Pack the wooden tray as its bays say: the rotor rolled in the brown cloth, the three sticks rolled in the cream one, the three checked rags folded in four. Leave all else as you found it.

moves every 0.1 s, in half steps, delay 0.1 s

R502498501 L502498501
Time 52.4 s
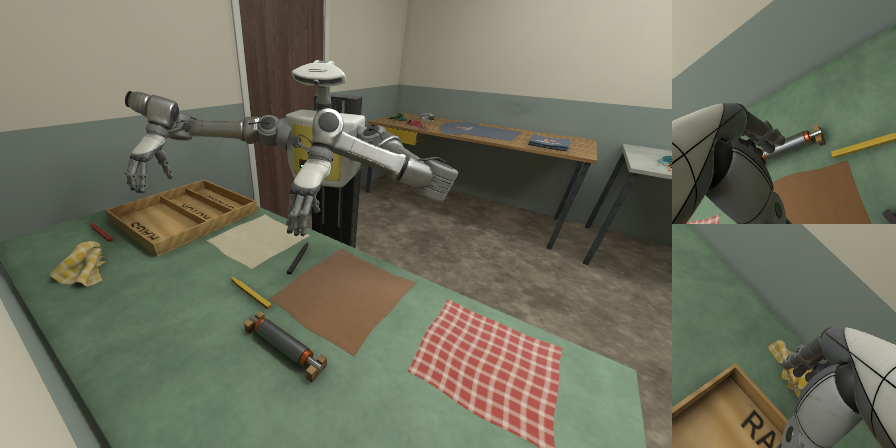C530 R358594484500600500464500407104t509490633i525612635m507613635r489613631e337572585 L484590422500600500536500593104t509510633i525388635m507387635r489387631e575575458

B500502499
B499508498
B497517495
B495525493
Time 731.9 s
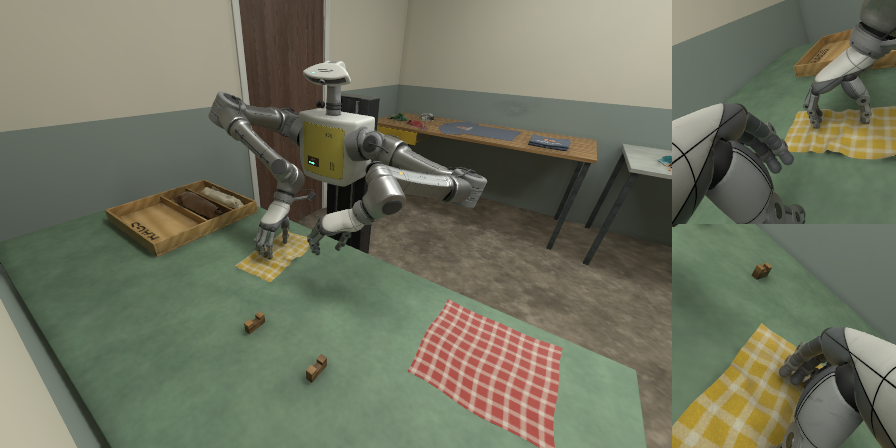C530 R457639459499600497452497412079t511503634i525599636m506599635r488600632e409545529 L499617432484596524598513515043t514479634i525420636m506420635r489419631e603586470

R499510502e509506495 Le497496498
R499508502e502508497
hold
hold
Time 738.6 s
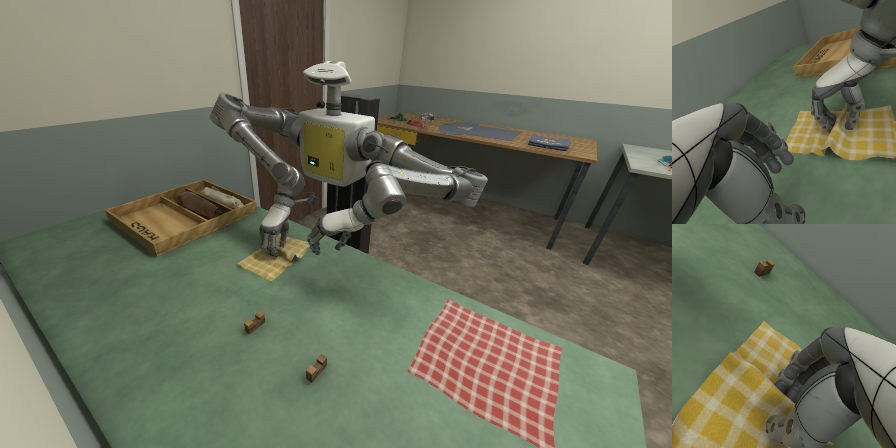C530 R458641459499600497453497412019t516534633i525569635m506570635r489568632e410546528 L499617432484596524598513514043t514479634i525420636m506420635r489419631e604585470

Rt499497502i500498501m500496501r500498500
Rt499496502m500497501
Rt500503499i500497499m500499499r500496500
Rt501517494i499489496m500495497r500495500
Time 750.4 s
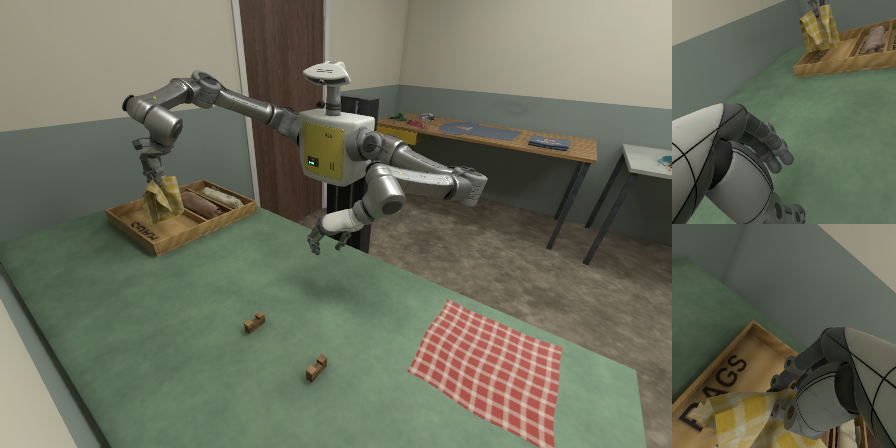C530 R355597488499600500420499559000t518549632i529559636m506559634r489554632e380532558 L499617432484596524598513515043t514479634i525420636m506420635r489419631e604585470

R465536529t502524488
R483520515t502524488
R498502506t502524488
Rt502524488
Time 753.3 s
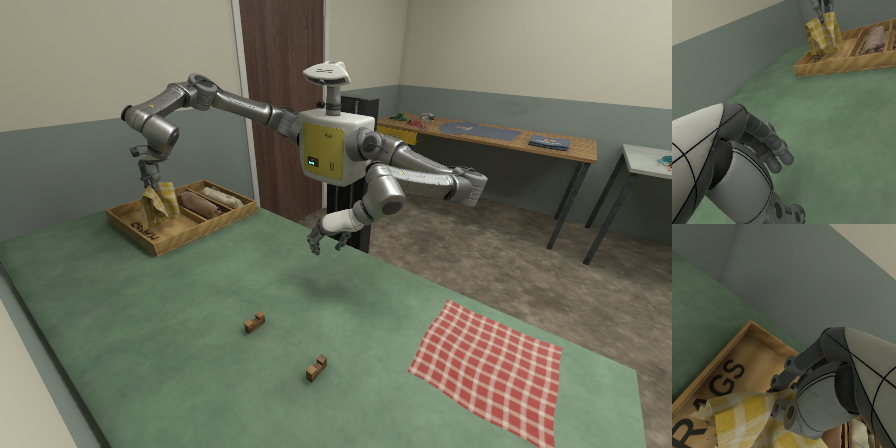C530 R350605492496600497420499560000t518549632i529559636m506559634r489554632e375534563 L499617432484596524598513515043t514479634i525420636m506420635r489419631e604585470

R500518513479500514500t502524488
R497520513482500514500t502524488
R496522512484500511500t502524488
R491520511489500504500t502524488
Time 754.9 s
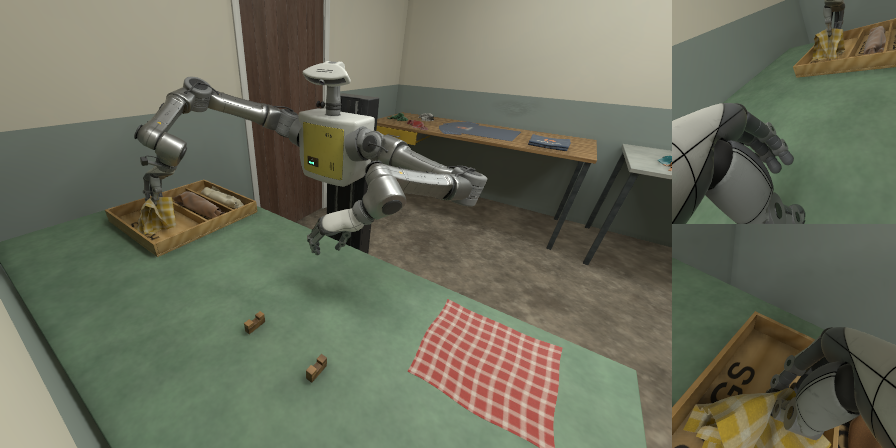C530 R341621500492597476420508560000t518549632i529559636m506559634r489554632e365539577 L499617432484596524598513515043t514479634i525420636m506420635r489419631e604585470

Rt502524488
Rt502524488
Rt502524488
Rt502524488
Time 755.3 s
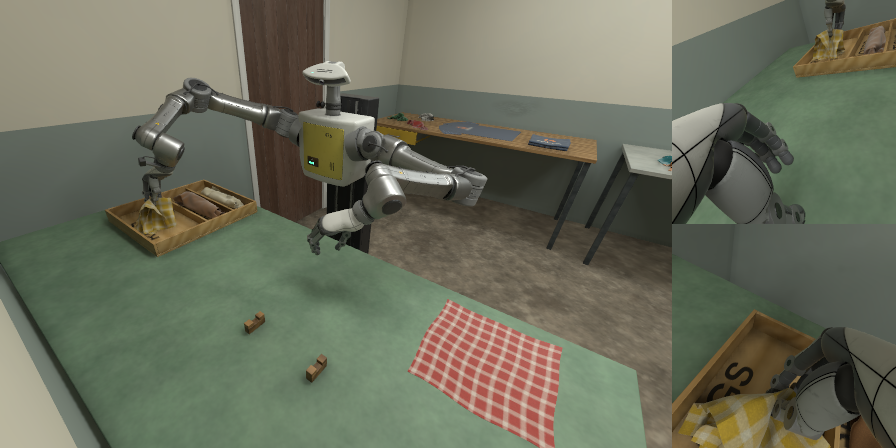C530 R339622501494597476421509560000t518549632i529559636m506559634r489554632e364539578 L499617432484596524598513515043t514479634i525420636m506420635r489419631e604585470

Rt502524488
R496502505t502524488
R491508508499498494500t502524488
R485514513499498492500t502524488
R482514517499500492500t502524488
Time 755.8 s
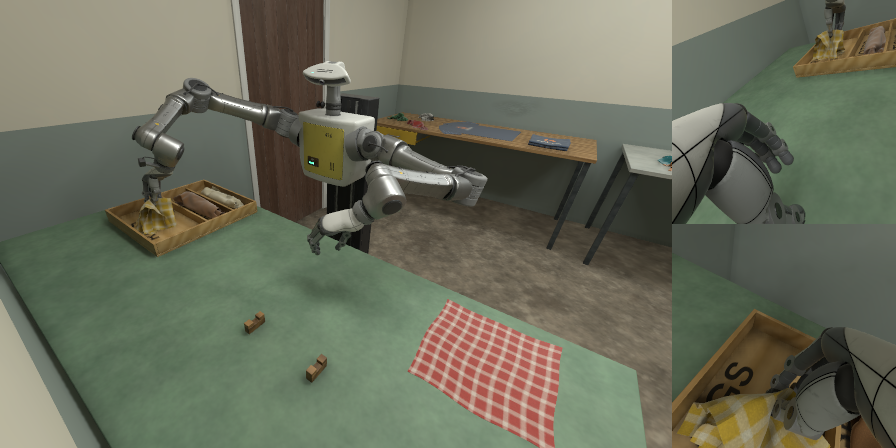C530 R339623502495597476420510560000t518549632i529559636m506559634r489554632e364540579 L499617432484596524598513515043t514479634i525420636m506420635r489419631e604585470

R482514517500500493500t502524488
R483514515500498493500t502524488
R483514515499498492500t502524488
R483514515499500492500t502524488
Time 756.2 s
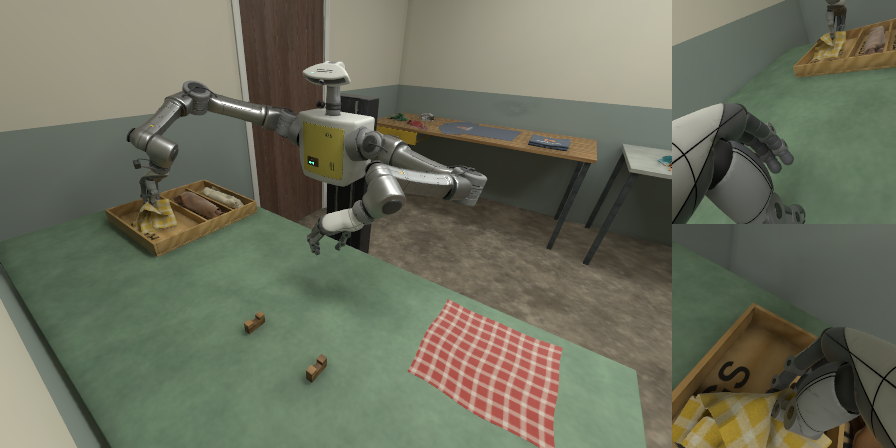C530 R335626504501597477421515559000t518549632i529559636m506559634r489554632e362543582 L499617432484596524598513515043t514479634i525420636m506420635r489419631e604585470

R483514515500500493500t502524488
R483512515500500493500t502524488
R483512515499498492500t502524488
R485512513499498492500t502524488
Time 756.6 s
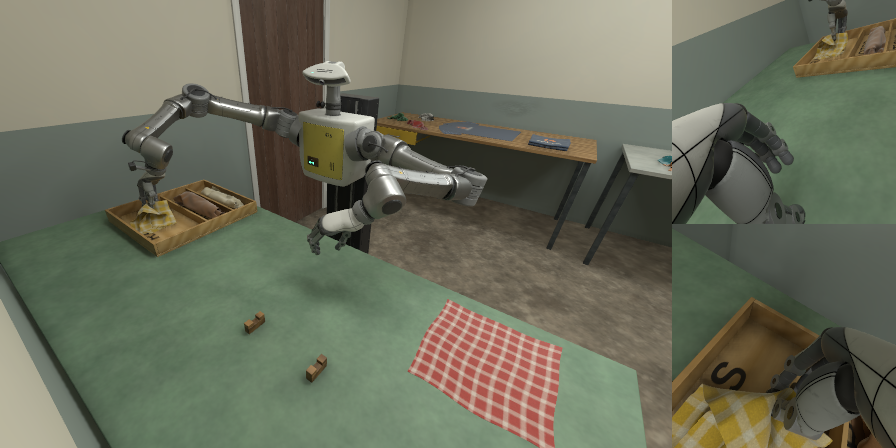C530 R332630507507597477422520559000t518549632i529559636m506559634r489554632e360545584 L499617432484596524598513515043t514479634i525420636m506420635r489419631e604585470

R485510513499500492500t502524488
R485510513499500492500t502524488
R485510513498498493500t502524488
R485510513498498493500t502524488
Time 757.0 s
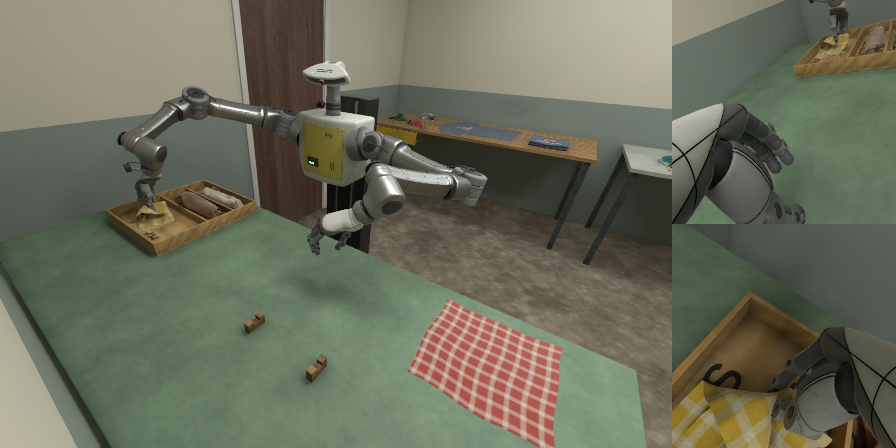C530 R329632509513596476423525558000t518549632i529559636m506559634r489554632e358548587 L499617432484596524598513515043t514479634i525420636m506420635r489419631e604585470

R486510515499500492500t502524488
R486510515499500492500t502524488
R485510513498498493500t502524488
R485510513498498493500t502524488
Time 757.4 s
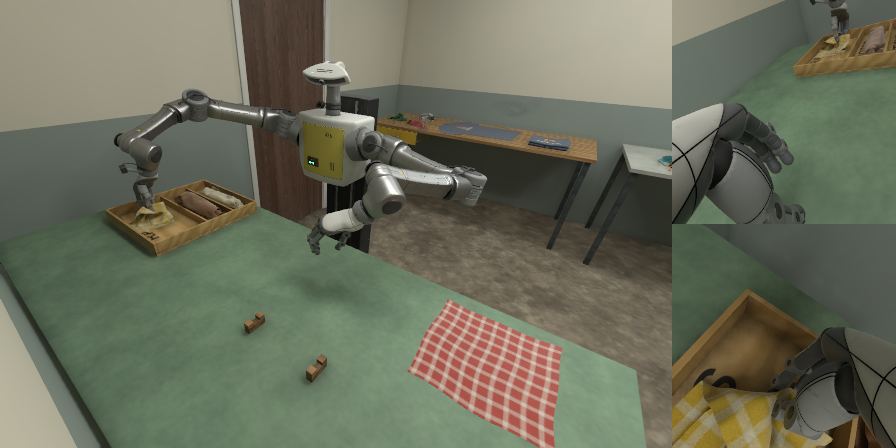C530 R326635512519595476424530557000t518549632i529559636m506559634r489554632e357551589 L499617432484596524598513515043t514479634i525420636m506420635r489419631e604585470

R486506512499500494500t502523488
R495502506501500496500t502523488
R500500503t502524488
Rt502524488
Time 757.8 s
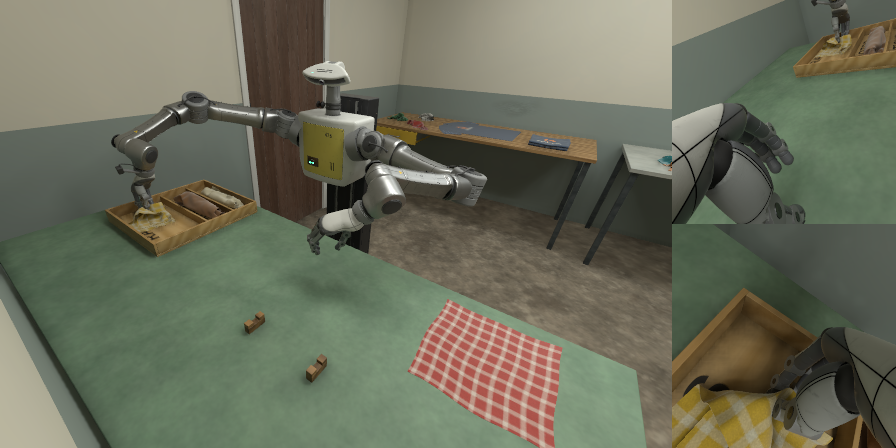C530 R323636514523594476425533557000t518549632i529559636m506559634r489554632e356553591 L499617432484596524598513515043t514479634i525420636m506420635r489419631e604585470

Rt502523488
Rt502523488
Rt502522489i493483493m500492497
R500500503502500501500t501513494i494489495m501496498r500503500
R499502504503498502500t499499500i496496498m501500500r500506500
R498504503505498504500t498488502i497505500m500506501r500508500
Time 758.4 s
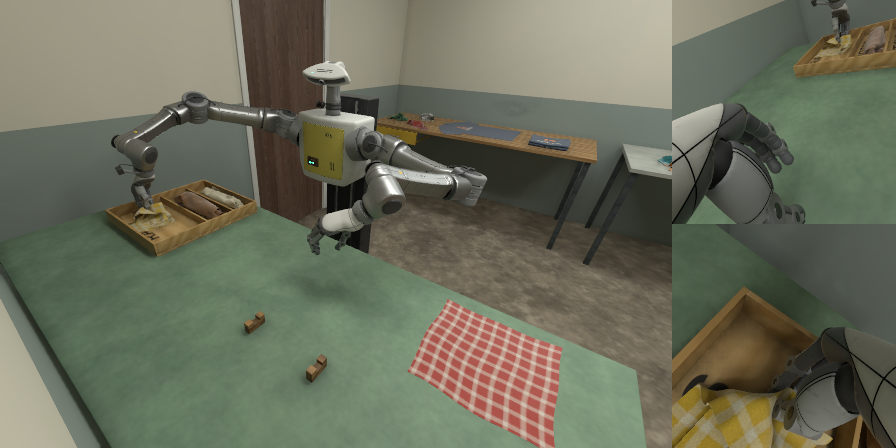C530 R323637514523594477424532557000t518548632i528560636m506559635r489556632e356553590 L499617432484596524598513515043t514479634i525420636m506420635r489419631e604585470

Rt497483502i498509499m500510501r500508499
R499500502502500501500t497484502i498511500m500510501r500509500
Rt499493500i499505500m500504500
Rt500499500
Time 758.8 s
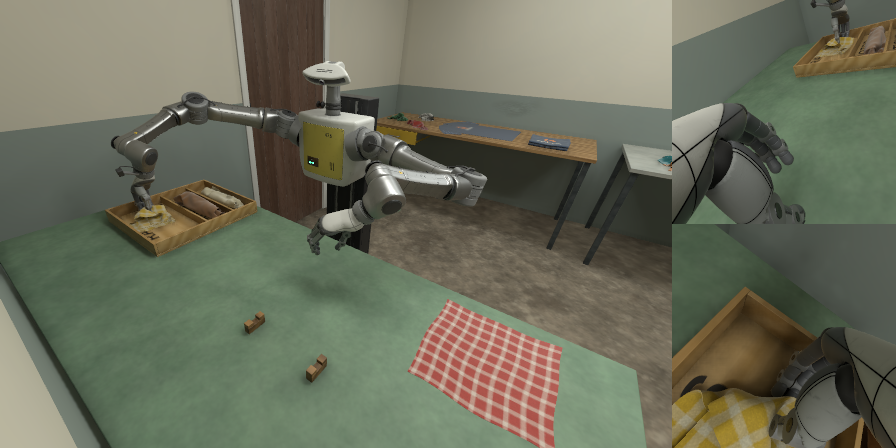C530 R323637514522595479423530557022t515531635i524569635m506569636r489567631e357553589 L499617432484596524598513515043t514479634i525420636m506420635r489419631e604585470

Rt500502500i501499500
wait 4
Rt500499500i500501500m500501500r500501500
hold
Rr500501500
hold
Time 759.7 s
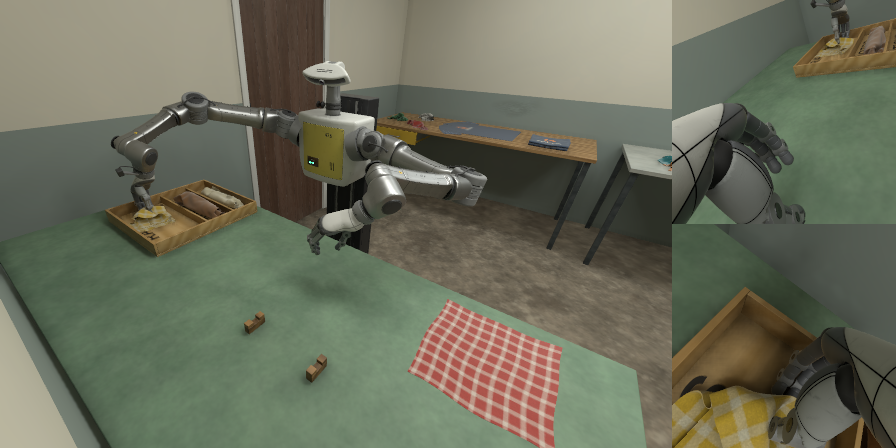C530 R323637514522595479423530557022t515532635i525570635m506570635r489570632e357553589 L499617432484596524598513515043t514479634i525420636m506420635r489419631e604585470

hold
R493498510507500508500
R486498515512500517500
R483498515515500519500
R486496512515500519500t500501500i500499500m500499500r500499500
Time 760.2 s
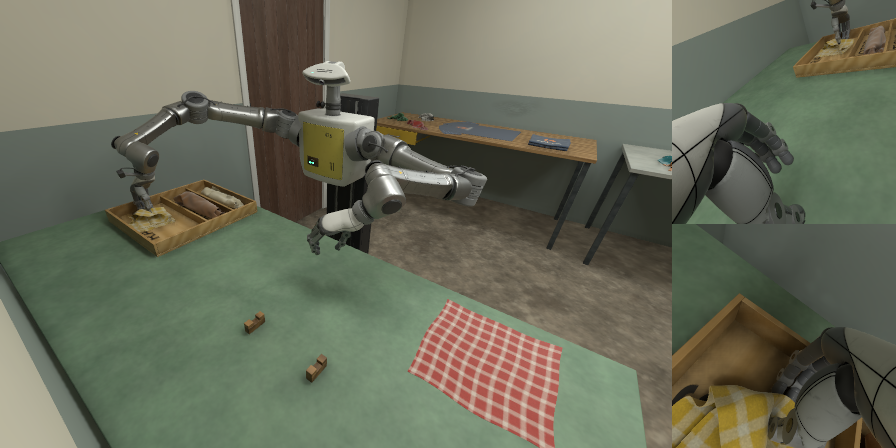C530 R320637516514598484422521558022t515532635i525570635m506570635r489570632e357552588 L499617432484596524598513515043t514479634i525420636m506420635r489419631e604585470

R489496511516500522500
R490496510517500523500t500502500m500498500r500498500
R491496508517500523500t500504499i499499500r500497500
R494494508516500522500t500501500i500499500r500499500
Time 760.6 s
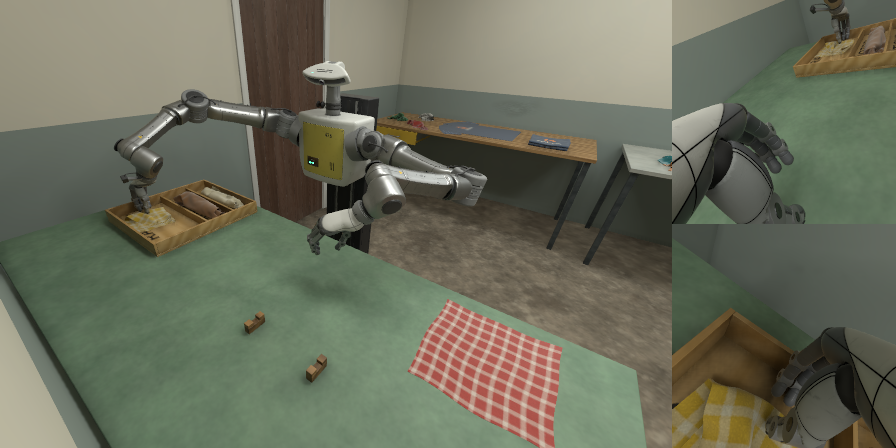C530 R317637518499600496420501560019t516533634i525569635m506568635r489568632e359550582 L499617432484596524598513514043t514479634i525420636m506420635r489419631e604585470

R499492504512496514500i500499500r500501500
R500490503506494505500t500498500m500501500
R502486501503492500500t500499500
R502482501501492498500t500499500i500501500r500501500e504488498
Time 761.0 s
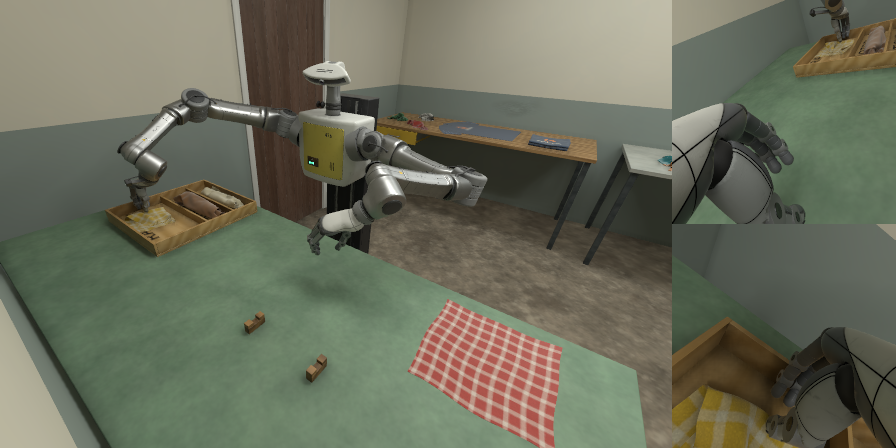C530 R316635519490600503418490557018t516533634i525568635m506568635r489568632e361549579 L499617432484596524598513514043t514479634i525420636m506420635r489419631e604585470

R503478500501490498500
R504474498502490501500t500499500m500501500
R506470499502490501500
R507466498501492498500i500501500r500501500
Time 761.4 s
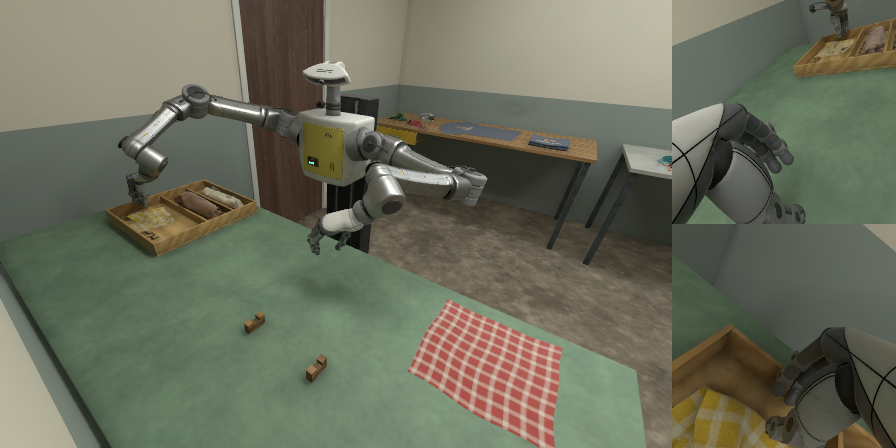C530 R317631518490599504414490551020t516532634i525569635m506569635r489569632e362545580 L499617432484596524598513515043t514479634i525420636m506420635r489419631e604585470

R512464494501492498500
R513466493501492498500
R508476496501494498500
hold
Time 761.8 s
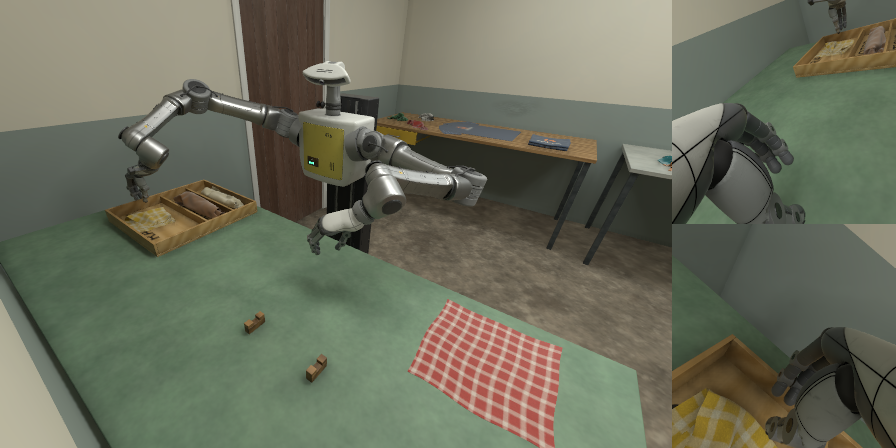C530 R319624517491600504411490545021t516532634i525570635m506569635r489570632e362541581 L499617432484596524598513515043t514479634i525420636m506420635r489419631e604585470

hold
hold
R517500485497498498500t500503500i500497500m500497500r500497500
R534500468496494495500t500505499i500498499m500498499r500494500
R539502462498492493500t501514496i499493498m500496498
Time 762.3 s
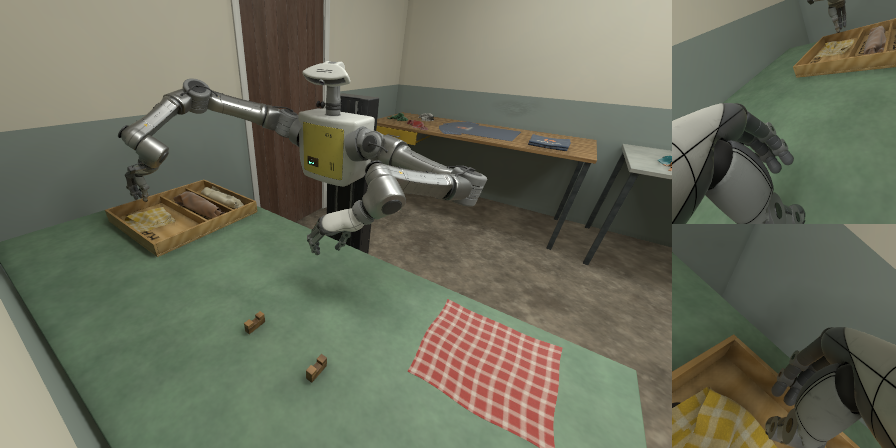C530 R320624515492600503411491544020t516533634i525569635m506569636r489569632e363540581 L499617432484596524598513514043t514479634i525420636m506420635r489419631e604585470

R538506464498494493500t500501500i500498500m500497500r500498500
R533510467496494495500t500500501i500499501m500497501r500497500
R530512470496494495500i500499501m500497501r500495500
R529514472496494495500t500502501i500497501m500495500r500494500
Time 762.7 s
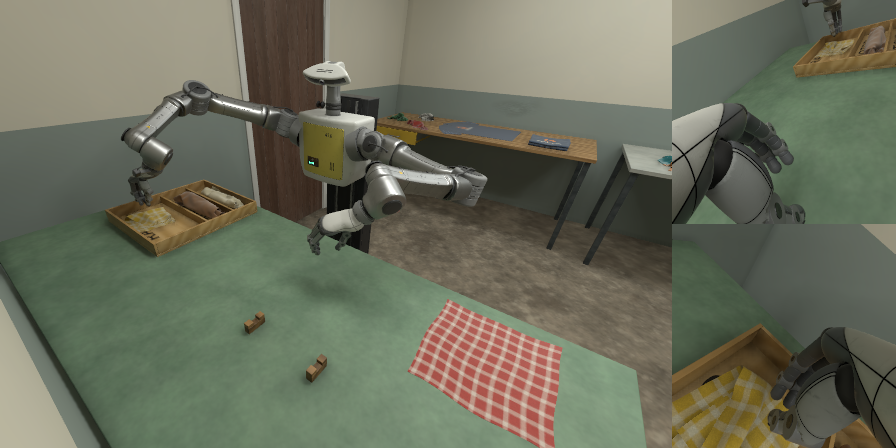C530 R328625507496600502408496540010t517538634i525565635m506565635r489564632e364542576 L499617432484596524598513515043t514479634i525420636m506420635r489419631e604585470

R528518474498496496500t500503500i500496500m500495500r500494500
R526526477t501504500i500495500m500495500r500495500
R521534479t501504500i500494500m500495500
R513524490t501504500i500495500m500496500
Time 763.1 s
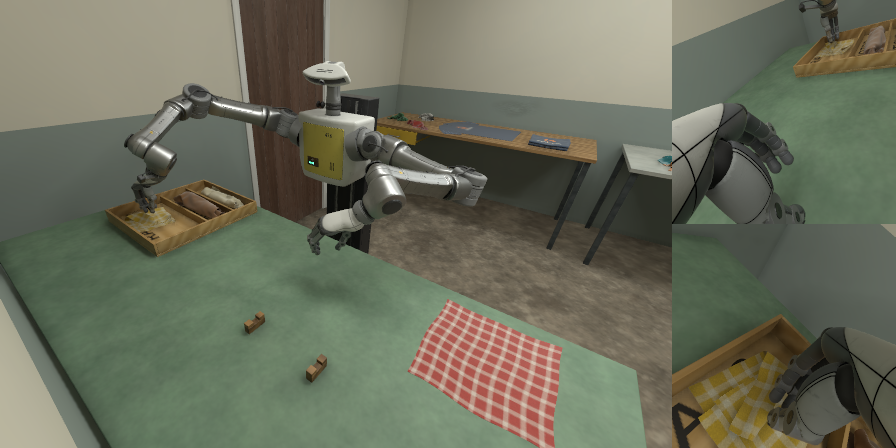C530 R334629501499600500407499537003t517541634i525561636m506559635r489557632e366544571 L499617432484596524598513515043t514479634i525420636m506420635r489419631e604585470

R504508498t501504500i500496500
Rt501507498i499495498m500497499
Rt502518493i498489495m500494497
Rt503528486i496483492m499492495
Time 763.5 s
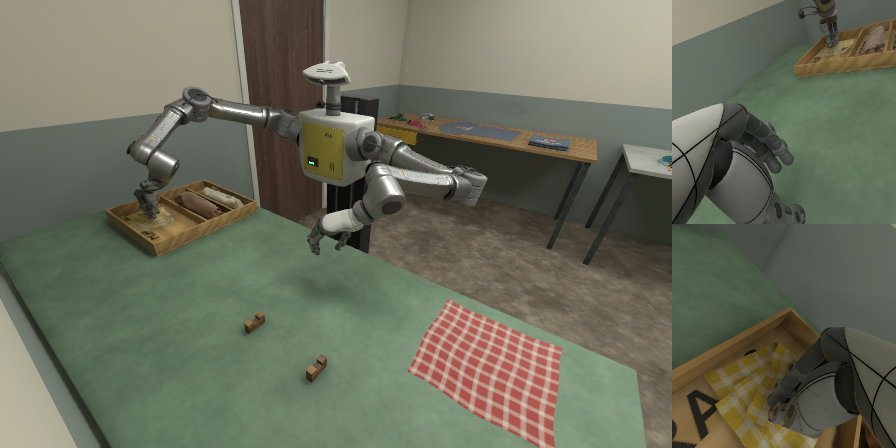C530 R336633499499600500407499537000t518545634i525556636m506555635r489555632e366546569 L499617432484596524598513514043t514479634i525420636m506420635r489419631e604585470

R498500503t503529485i496483492m499492495
R489506501501500498500t503527486
R480512503505500496500t503525488i495482492m500495498
R482516501507500498500t503525488
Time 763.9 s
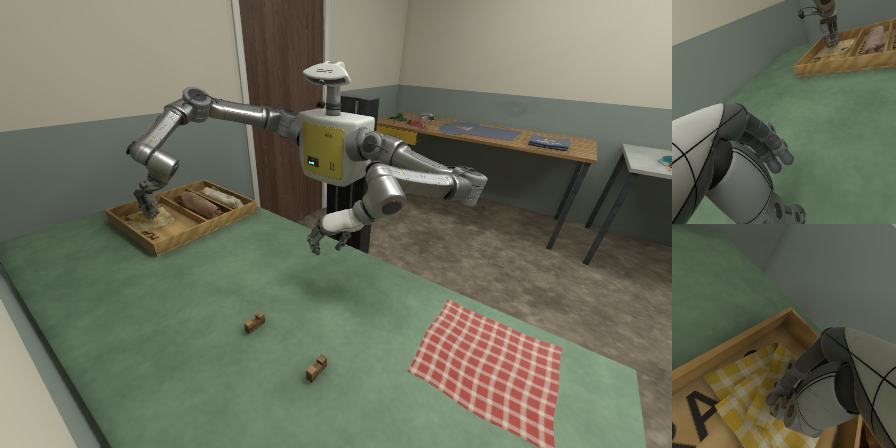C530 R335633499499600501407499537000t519550632i526556636m506550633r489555632e366547569 L499617432484596524598513515043t514479634i525420636m506420635r489419631e604585470

R489516501506500499500t502524488m500496498
R494512501t502520490i492484493
R499508502t502521489m500496499r500496500
R497504500t502521489i492483492m500497499
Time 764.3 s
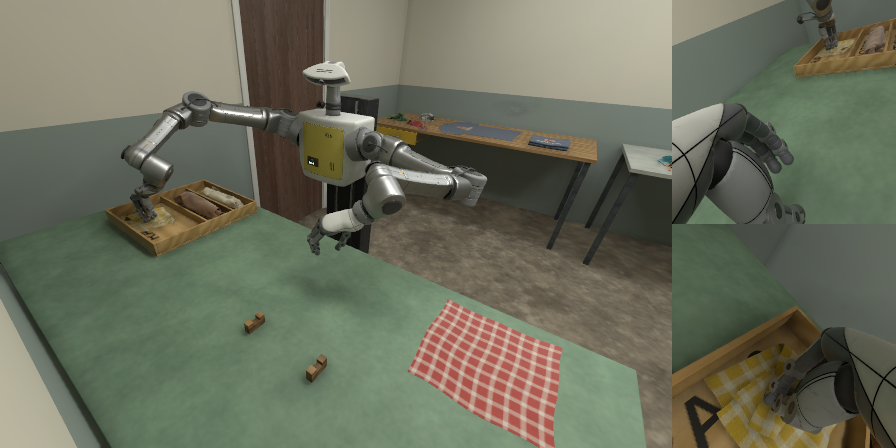C530 R332637499501600505407499537000t519554631i529556636m506549632r489555632e367550566 L499617432484596524598513515043t514479634i525420636m506420635r489419631e604585470

R494502498t502521489i494480491
R490502493t502522488i494479491m500497498
R489500489t502522488
R487498487t502522488
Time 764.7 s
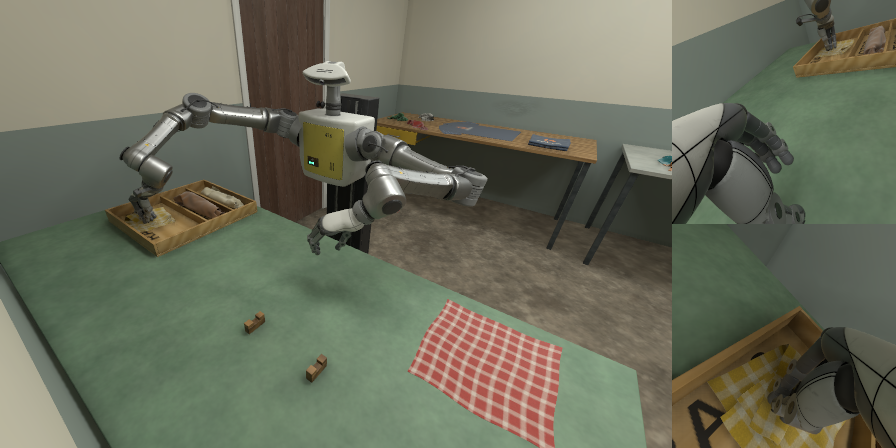C530 R331638498501600505407499537000t519553632i526559637m506548632r489551632e367552565 L499617432484596524598513515043t514479634i525420636m506420635r489419631e604585470

R484498488t502522488
R485500491t502522488
R486500492t502522488
R486498492t502522488
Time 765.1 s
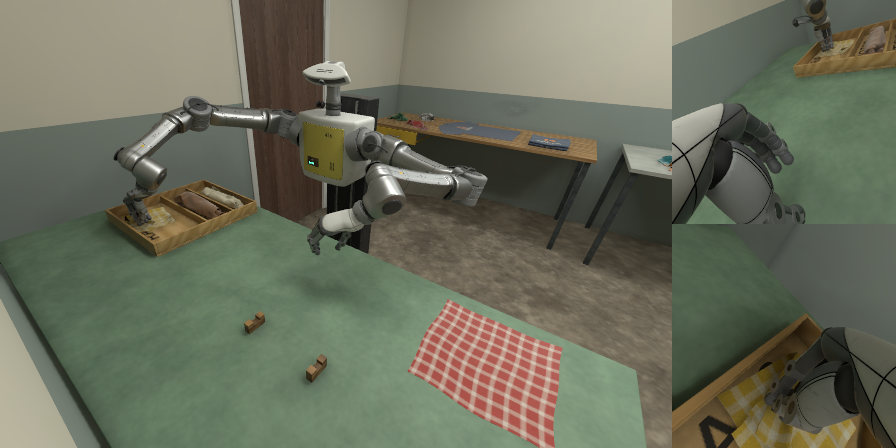C530 R328638495501600505407499537000t519553632i528556636m506548632r489551632e368554562 L499617432484596524598513515043t514479634i525420636m506420635r489419631e604585470

R485498493t502522488
R485500496t502522488
R484500498t502522488
Rt502522488
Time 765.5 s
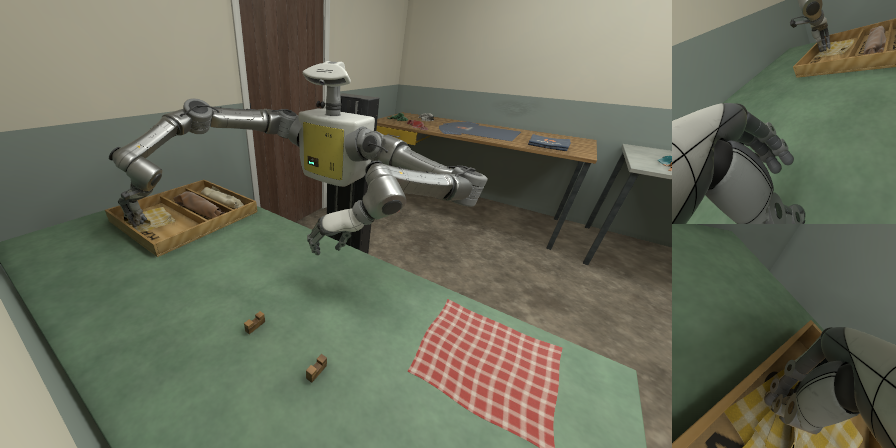C530 R325638492501600505407499537000t519553632i528556636m506548632r489551632e369556560 L499617432484596524598513515043t514479634i525420636m506420635r489419631e604585470

Rt502522488
Rt502522488
Rt502522488
Rt502522488
Rt502522488
Rt502522488
Rt502522488
Rt502522488
Rt502522488
Rt502522488
Rt502522488
Rt502522488
Rt502522488
Rt502522488
Rt502522488
Rt502522488
Rt502522488
Rt502522488
Rt502522488
Rt502522488
Rt502522488
Rt502522488
Rt502522488
Rt502522488
Rt502522488
Rt502522488
Rt502522488
Rt502522488
Rt502522488
Rt502522488
Rt502522488
Rt502522488
Rt502522488
Rt502522488
Rt502522488
Rt502522488
Rt502522488
Rt502522488
Rt502522488
Rt502522488
Rt502522488
Rt502522488
Rt502522488
Rt502522488
Rt502522488
Rt502522488
Rt502522488
Rt502522488
Rt502522488
Rt502522488
Rt502522488
Rt502522488
Rt502522488
Rt502522488
Rt502522488
Rt502522488
Rt502522488
Rt502522488
Rt502522488
Rt502522488
Rt502522488
Rt502522488
Rt502522488
Rt502522488
Rt502522488
Rt502522488
Rt502522488
Rt502522488
Rt502522488
Rt502522488
R500496503t502522488
R500490503t502522488
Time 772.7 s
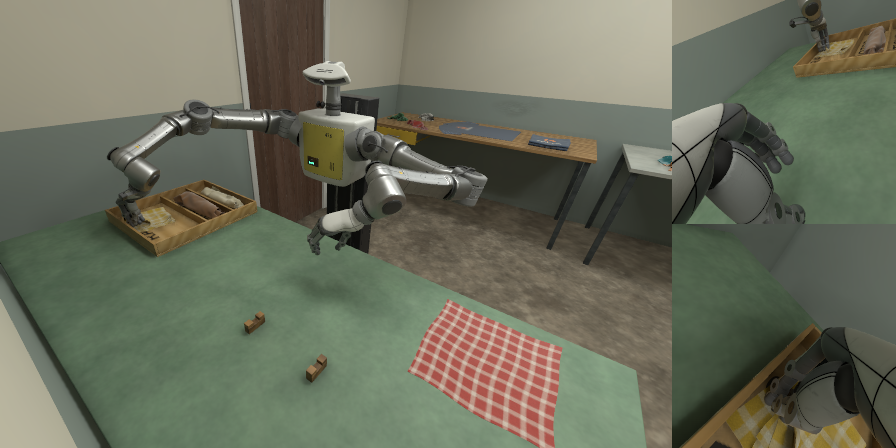C530 R324638492501600505407499537000t519553632i528556636m506548632r489551632e369557560 L499617432484596524598513515043t514479634i525420636m506420635r489419631e604585470

R500482503500498500500t501518491i493484493m500498499
R502478504500494500500t502519491i493483493
R502478507498488499500t502520490i493482492
R504478508497478500500t500511494i494489495m500502500r500503500
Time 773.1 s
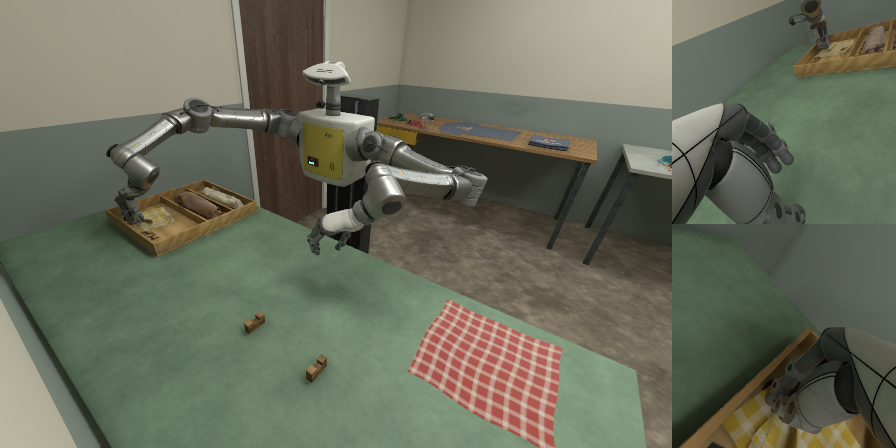C530 R324635492500600505407499536000t519553632i528557636m506548632r489551632e369555561 L499617432484596524598513514043t514479634i525420636m506420635r489419631e604585470

R505476509496470499500t499499500i494495498m500505502r500504500
R510474510496466499500t498488503i496504500m501511503r500507499
R510476510496464499500t498491503i499499499m500508503r500505500e487470540
R511482511494464501500t498489502i500504500m500509502r500506500
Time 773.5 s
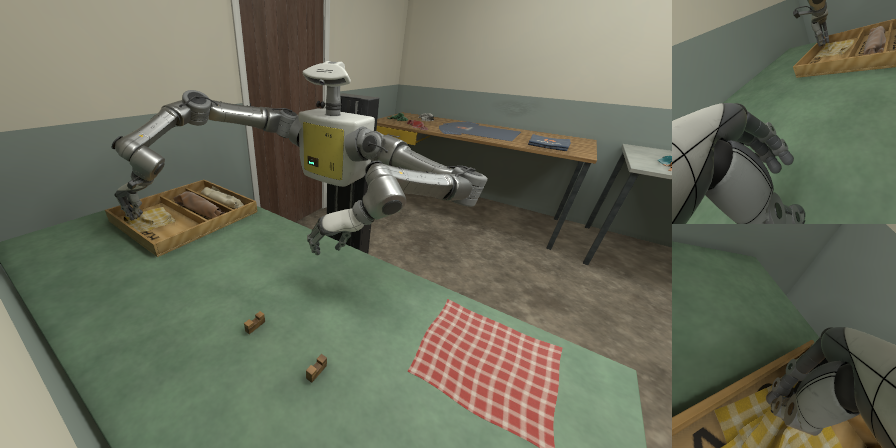C530 R325630493500600503401499516000t519552632i526559637m506551633r489555631e366548569 L499617432484596524598513514043t514479634i525420636m506420635r489419631e604585470

R513490513494464501500t499493502i499499499r500502500
R511494511497464500500t499494500i499503499m500505500r500504500
R511496511500464500500t500498500i499500499m500502500r500501500
R511500511500464500500t499495500i500504500m500504501r500504500
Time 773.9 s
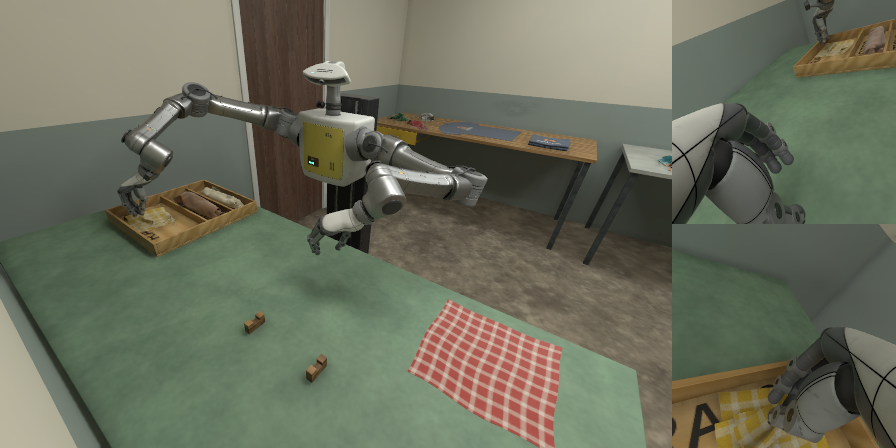C530 R327628495498600500401498489003t517541634i525560635m506560635r489561631e363543579 L499617432484596524598513515043t514479634i525420636m506420635r489419631e604585470

R511500511498464499500t500498500i500502500m500502500r500502500
R513502513498464499500t499495500i500505500m500505500r500505500
R513502513499464502500t500499500i500502500m500502500r500502500
R509502512499464502500t499496500i500504500m500504500r500504500
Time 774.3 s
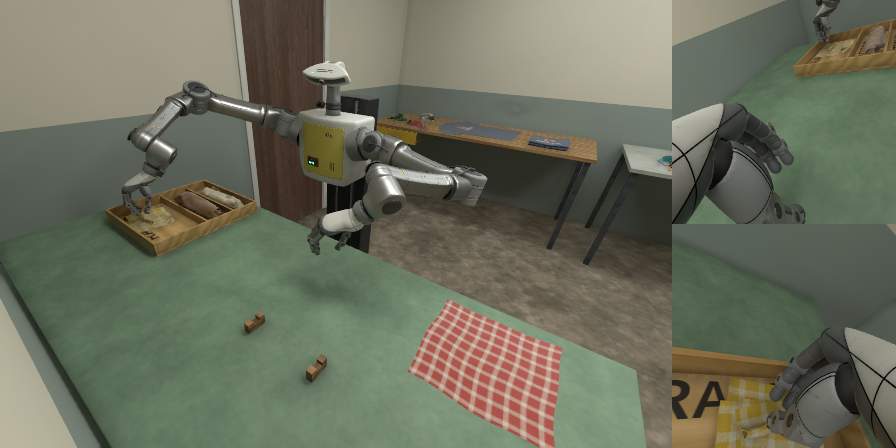C530 R330628497498600499407498463011t516537634i525564635m506564635r489565631e360542587 L499617432484596524598513515043t514479634i525420636m506420635r489419631e604585470

R507502510498464499500t499494500i500506500m500506500r500506500
R508504509498464499500m500506500
R507508508497464500500
R507514508498464499500
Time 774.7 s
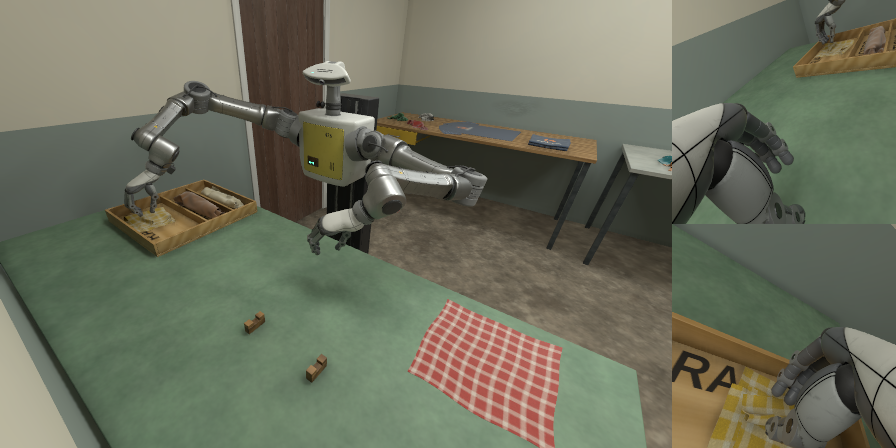C530 R332629498498600498421497439023t515531634i525570635m506571635r489571631e358544595 L499617432484596524598513515043t514479634i525420636m506420635r489419631e604585470

R505514506498468499500
R502508504498480499500
R500502503
hold
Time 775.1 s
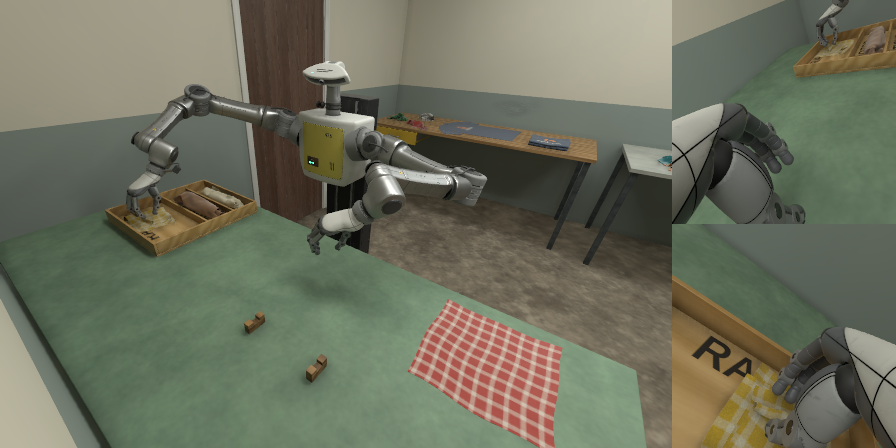C530 R333631499498600497436497423025t515530634i525571635m506572635r489572631e356547600 L499617432484596524598513515043t514479634i525420636m506420635r489419631e604585470

hold
R502510501t500499500i500501500m500501500r500501500
R500522500t500498500i500502500r500502500
R498524499m500501500
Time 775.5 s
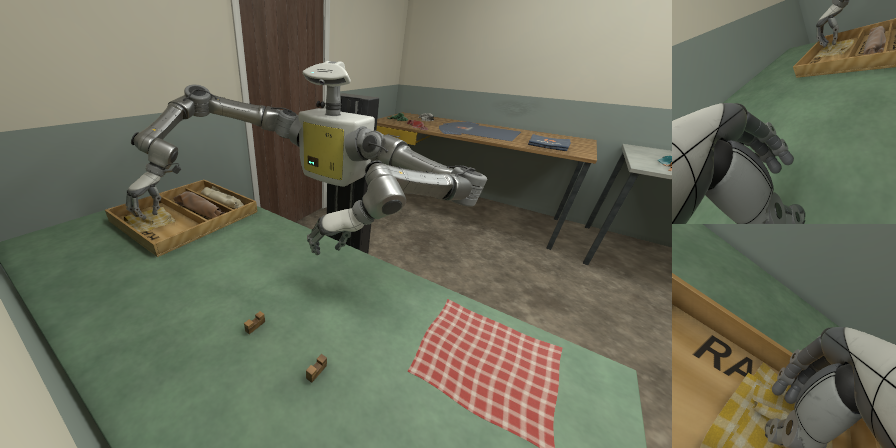C530 R333632499498600497436497423026t515530634i525571635m506572635r489572631e356548600 L499617432484596524598513514043t514479634i525420636m506420635r489419631e604585470

R500520500
R502516501
R502512501e503500487
R502508501e501502488
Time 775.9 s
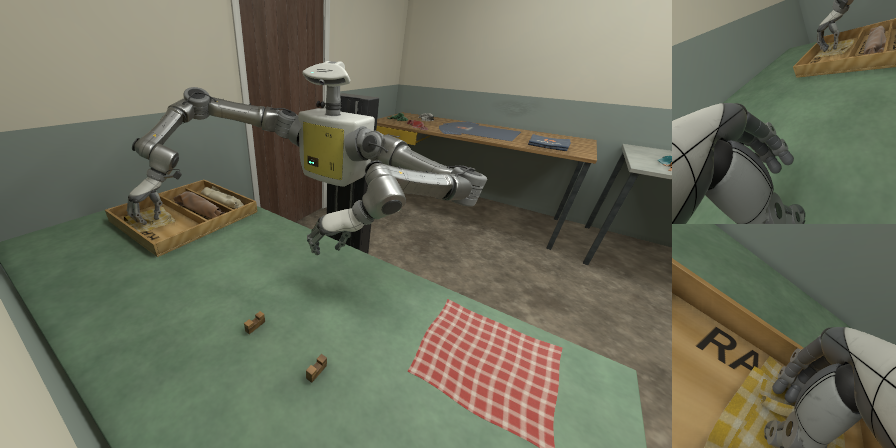C530 R333637499499600497436497423028t515528634i525573635m506573635r489574631e355550599 L499617432484596524598513515043t514479634i525420636m506420635r489419631e604585470

R502506501
hold
hold
hold
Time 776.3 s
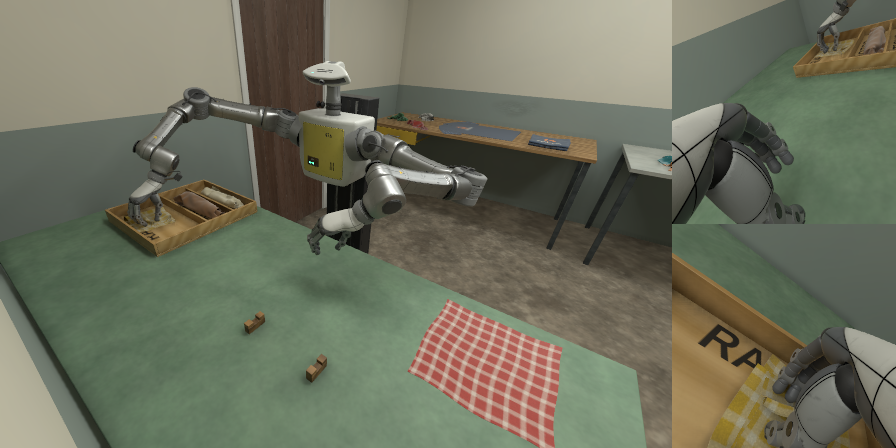C530 R333639499499600497436497423028t515529634i525573635m506573635r489574631e356550598 L499617432484596524598513514043t514479634i525420636m506420635r489419631e604585470

R497502500t500498500i500502500m500502500r500502500
Rt500497500
R496502499t499495500i500504500m500504500r500504500
R496502499i500502500m500502500r500501500
R496502499t499494500i500504500m500504500r500504500
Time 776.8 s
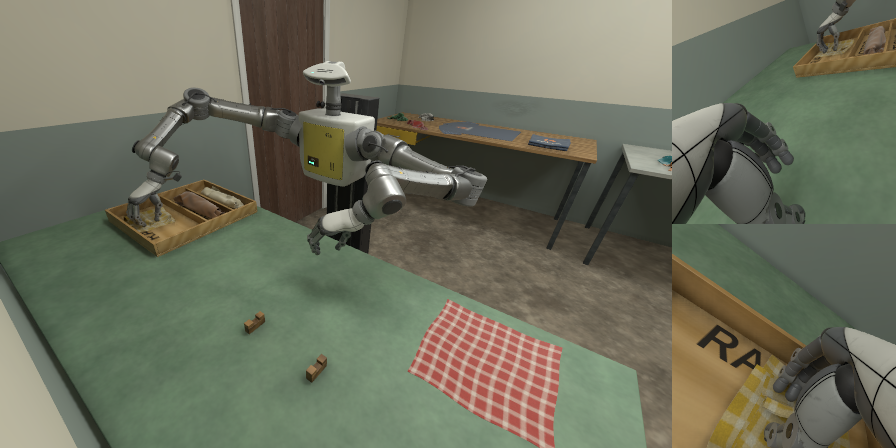C530 R332639498499600497436497423033t515526634i525575635m506575635r489576631e356550597 L499617432484596524598513515043t514479634i525420636m506420635r489419631e604585470

R496502499503500500500i500502500m500502500r500502500
R496502499t499493500i500504500m500505500r500505500
R496502499t499495500i500502500m500502500r500502500
Rt499493500i500506500m500506500r500504500
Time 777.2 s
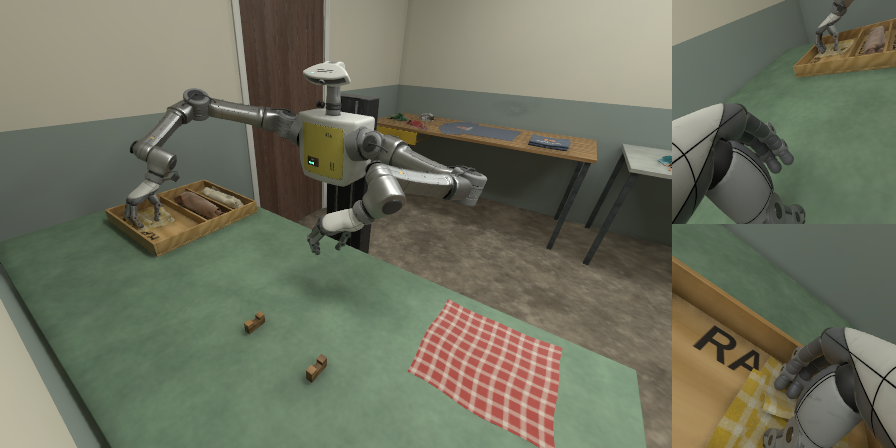C530 R331639497499600499436498423042t514521634i525579635m506579635r489580631e356551596 L499617432484596524598513515043t514479634i525420636m506420635r489419631e604585470

R497502500t499495500i500504500r500502500
R496502499t499493500i500507500m500506500r500504500
R496502499i500503500m500502500
R496502499501500498500t499493500i500503500m500503500r500504500
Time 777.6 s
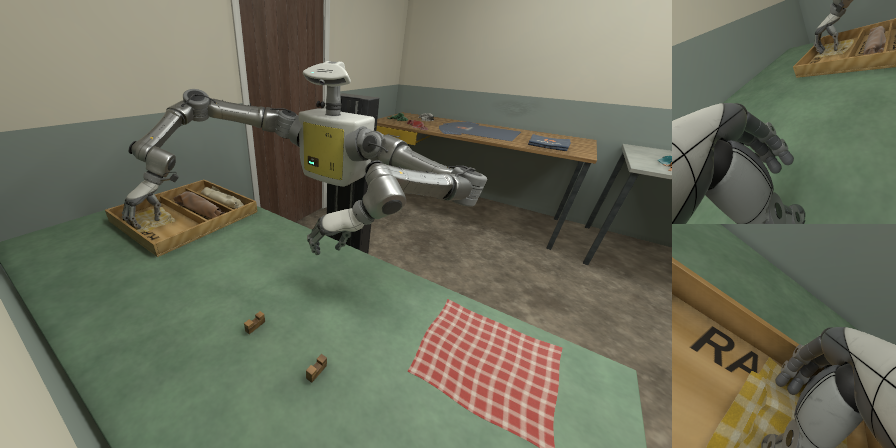C530 R331639496499600499436498423053t513515634i525585635m506585635r488584631e356551595 L499617432484596524598513515043t514479634i525420636m506420635r489419631e604585470

Rr500503500
hold
Rt500499500m500503500
Rt500500501
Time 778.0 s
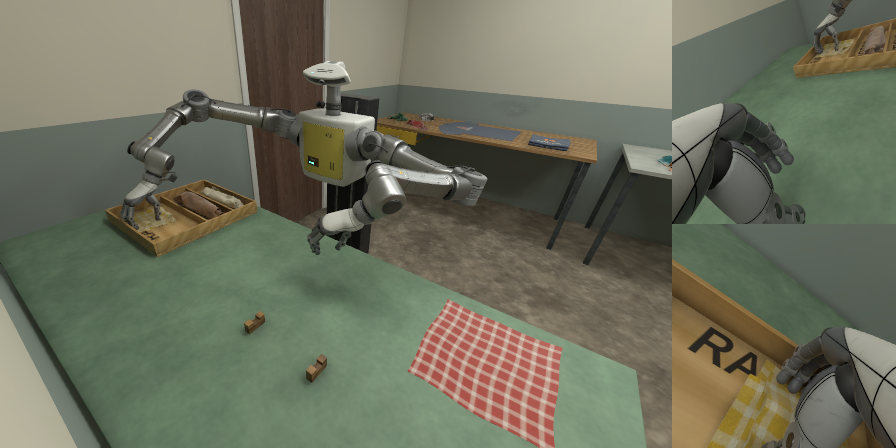C530 R330639496500600499436499423061t512510634i525588635m507586635r488588631e356552595 L499617432484596524598513514043t514479634i525420636m506420635r489419631e604585470

Rt500501500m500504500
Rt500502500
Rt500504500i500498500m500500501r500498500
Rt500509500i500495500m500498500r500494500
R497502500t501512500i499493500m500496500r500493500
Rt500509500r500494500
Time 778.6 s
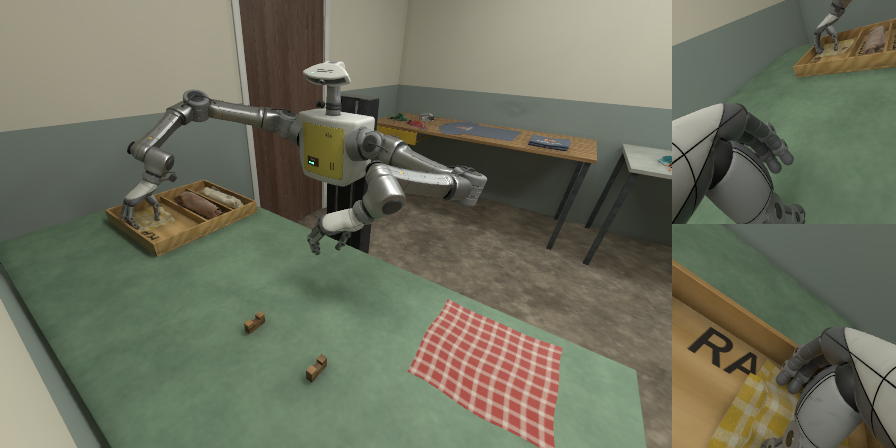C530 R330639496500600499436499423054t513514634i525584635m507584635r488584631e356552595 L499617432484596524598513515043t514479634i525420636m506420635r489419631e604585470

Ri500497500m500497500r500495500
R500502503i500498500m500497500r500495500
Rm500497500r500495500
Rt500502500i500499500m500497500
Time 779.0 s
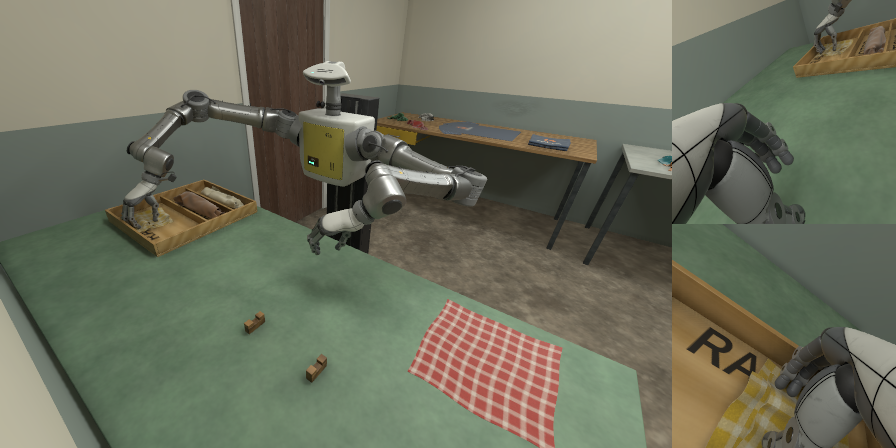C530 R330639496500600500436500423045t513519634i524580635m507580635r489577631e356552595 L499617432484596524598513515043t514479634i525420636m506420635r489419631e604585470

Rr500497500
Ri500499500
Rm500499500
Rr500499500
Rm500499500
R500502503t500501500
R501502506t500499500i501504501m500504501r500506500
R502502507t500501500i501503500m500504500r500508500
